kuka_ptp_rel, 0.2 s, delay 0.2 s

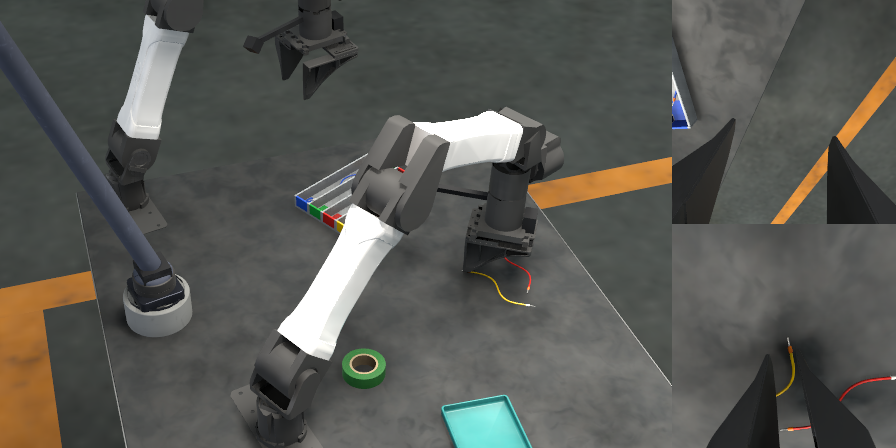R joints 15 45 63 74 89 58, 462 -150 27, -4 1 -100, 68 73 -2, 20. L joints -1 23 74 82 91 1, 393 307 134, 2 1 -100, -4 100 1, 75. Camera -349 -1251 1152, 37 70 -61, 88 -48 -2

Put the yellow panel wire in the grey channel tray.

R: PTP_REL {A1 0.00, A2 0.92, A3 0.00, A4 -0.81, A5 0.00, A6 0.00}
L: GRIP(74.6)
